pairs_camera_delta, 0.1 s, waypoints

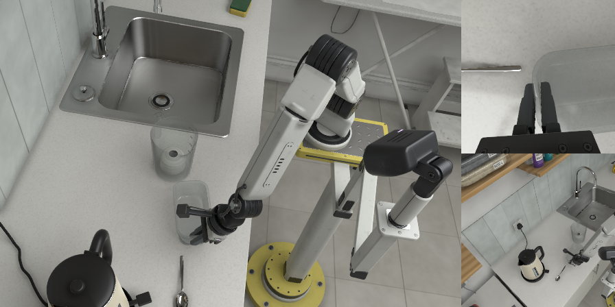R -84 202 1089, -61 49 63, -14 -84 52, 7. Camera 1941, 13 -61 -78

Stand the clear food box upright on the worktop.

position x=+0 y=+0 z=-1 rotation rx=+0.0 ry=-0.2 rz=+0.2 grip=-7
